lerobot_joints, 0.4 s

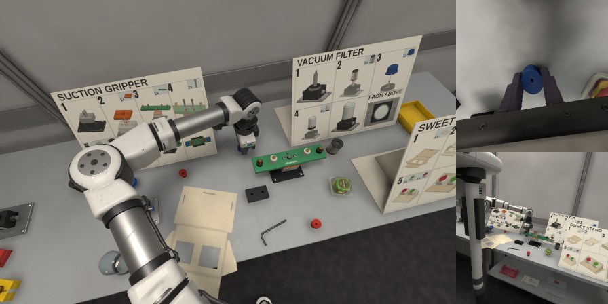R joints -32 96 97 103 86 82 19, 712 -166 25, -1 1 -100, 100 0 -1, 28. Torso joints 605. Base. Camera 354 -57 655, 49 -7 -87, -21 -98 -4
{"j1.pos": -31.6, "j2.pos": 96.1, "j3.pos": 97.4, "j4.pos": 103.3, "j5.pos": 85.5, "j6.pos": 81.8, "j7.pos": 19.1, "grip.pos": 25, "t1.pos": 605.0, "forward.pos": 0.0, "left.pos": 0.0, "turn_left.pos": 0.0}

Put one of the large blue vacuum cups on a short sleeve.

{"j1.pos": -31.6, "j2.pos": 98.1, "j3.pos": 93.5, "j4.pos": 103.4, "j5.pos": 82.8, "j6.pos": 85.2, "j7.pos": 18.9, "grip.pos": 16, "t1.pos": 606.2, "forward.pos": 0.0, "left.pos": -0.1, "turn_left.pos": 0.0}
